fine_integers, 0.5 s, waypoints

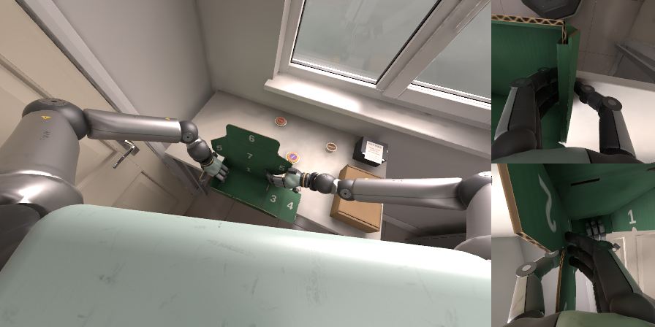R 442 -56 86, 25 88 -39, -95 31 9, 0, tips 0 -18 142, 23 -4 144, 0 -3 143, -23 -3 143. L 434 178 31, 4 -16 -99, 29 95 -15, 12, tips 0 8 143, 23 -22 145, 0 -22 145, -23 -22 145. Base. Head 7 61. Camera 119 7 754, 48 6 -88, 12 -99 0
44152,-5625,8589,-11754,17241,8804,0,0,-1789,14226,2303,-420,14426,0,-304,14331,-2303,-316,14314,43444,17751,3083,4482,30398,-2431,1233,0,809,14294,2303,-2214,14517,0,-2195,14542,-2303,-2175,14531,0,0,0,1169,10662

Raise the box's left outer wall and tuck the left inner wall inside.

43746,-5774,7511,-11801,17474,8845,0,0,528,13103,2303,-1537,13788,0,-1127,13930,-2303,-1229,13827,43459,17686,3158,4481,30390,-2441,0,0,-1820,12688,2303,-1084,14188,0,-942,14139,-2303,-903,14123,-7,5,-1,1173,10662
